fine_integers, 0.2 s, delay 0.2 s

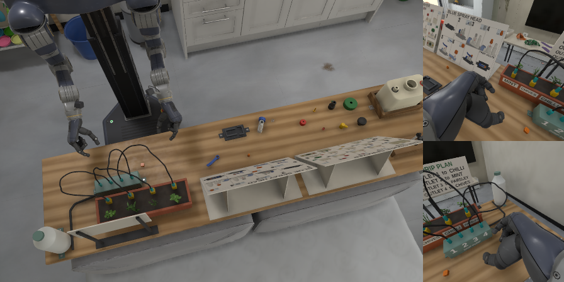R 456 -132 962, 50 49 -72, 71 -71 0, 29, tips 15 16 124, 15 78 125, 7 43 74, -10 40 66, -21 39 59. L 470 179 972, 50 -50 -71, -70 -71 0, 30, tips 15 -16 124, 15 -77 125, 6 -44 75, -10 -40 66, -22 -39 59. Base. Camera 1092 217 2206, -40 11 -91, 24 97 1
45563,-13154,96164,-24695,-10214,-10079,2938,1474,1626,12414,1489,7795,12549,657,4333,7403,-981,4031,6589,-2129,3926,5924,46961,17904,97236,24606,-10119,10226,2954,1497,-1594,12449,1512,-7728,12541,608,-4367,7458,-982,-3994,6586,-2174,-3942,5939,0,0,0

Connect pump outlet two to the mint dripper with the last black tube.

42894,-15106,97303,-24580,-10168,-10253,2976,1483,1589,12415,1511,7737,12563,656,4319,7398,-1007,4071,6608,-2110,3913,5928,46817,17853,97314,24612,-10123,10236,2984,1512,-1553,12446,1469,-7703,12531,605,-4360,7399,-986,-3986,6586,-2149,-3932,5910,40,31,4
